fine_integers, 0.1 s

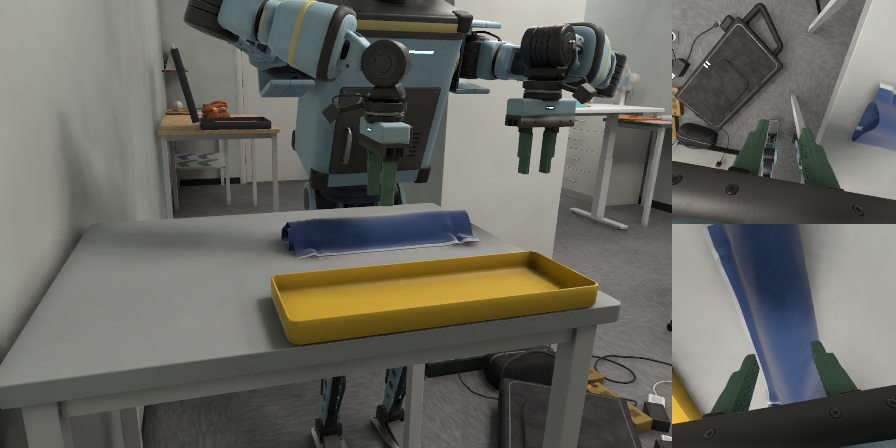R 504 -197 84, -4 0 -100, -100 7 4, 58. L 514 105 116, 1 0 -100, -6 -100 0, 34. Base. Camera 1275 -542 275, -91 31 -28, 33 95 1
50384,-19651,8433,21146,-22774,-452,5755,51361,10531,11617,31395,-910,155,3400,0,0,0

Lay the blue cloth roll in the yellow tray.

50800,-19745,7110,20587,-21958,-1874,5755,51410,10532,11576,31395,-908,143,3400,-8,-21,0
